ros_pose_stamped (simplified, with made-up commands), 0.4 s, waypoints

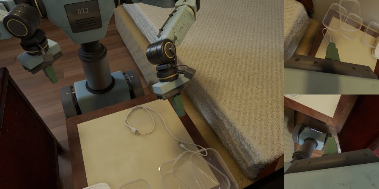R 402 -169 227, 1 1 -100, 57 -82 0, 0. L 645 200 159, 58 13 -80, 21 -98 0, 0. Camera 951 -44 672, -62 22 -75, 35 93 -2
right_pose: {position: {x: 0.4019, y: -0.1686, z: 0.2268}, orientation: {x: -0.954, y: -0.300, z: -0.005, w: 0.004}}
right_gripper: {position: 0.0000}
left_pose: {position: {x: 0.6449, y: 0.2003, z: 0.1590}, orientation: {x: -0.944, y: -0.101, z: -0.313, w: 0.033}}
left_gripper: {position: 0.0000}

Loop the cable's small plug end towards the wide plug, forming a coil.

right_pose: {position: {x: 0.4020, y: -0.1686, z: 0.2269}, orientation: {x: -0.954, y: -0.300, z: -0.005, w: 0.004}}
right_gripper: {position: 0.0004}
left_pose: {position: {x: 0.6665, y: 0.1975, z: 0.1096}, orientation: {x: -0.956, y: -0.158, z: -0.243, w: 0.041}}
left_gripper: {position: 0.0228}
